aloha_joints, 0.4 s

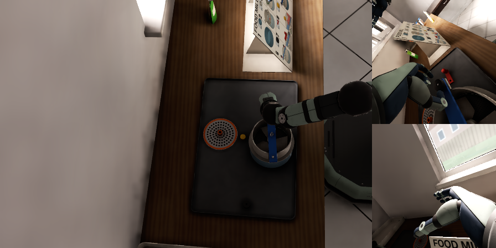R joints 149 21 -7 111 -58 12 25, 553 -107 1155, 13 97 -20, 99 -12 8, 81, tips 13 -10 103, 18 89 104, 3 90 105, -11 90 102. L joints 139 26 1 103 -20 -34 -82, 483 200 928, -1 1 -100, -22 98 1, 25, tips 14 -14 91, 13 -65 92, 5 -37 62, -8 -33 55. Torso joints 697. Base. Camera 494 952 2463, 16 -40 -90, -99 -11 -13
[2.423, 0.449, 0.026, 1.795, -0.348, -0.597, -1.435, 0.31, 0.014, -0.014, 0.091, 0.013, -0.065, 0.092, 0.005, -0.037, 0.062, -0.008, -0.033, 0.055, 2.599, 0.360, -0.125, 1.941, -1.013, 0.210, 0.434, 1.00, 0.013, -0.010, 0.103, 0.018, 0.089, 0.104, 0.003, 0.090, 0.105, -0.011, 0.090, 0.102, 0.697, 0.000, 0.000, 0.000]

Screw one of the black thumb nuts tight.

[2.583, 0.382, 0.066, 2.150, -0.022, 0.109, -0.673, 0.31, 0.014, -0.014, 0.091, 0.014, -0.065, 0.092, 0.005, -0.037, 0.063, -0.008, -0.033, 0.055, 2.596, 0.360, -0.124, 1.938, -1.012, 0.210, 0.435, 1.00, 0.013, -0.010, 0.103, 0.018, 0.089, 0.104, 0.003, 0.090, 0.105, -0.011, 0.090, 0.102, 0.697, 0.000, 0.000, 0.000]
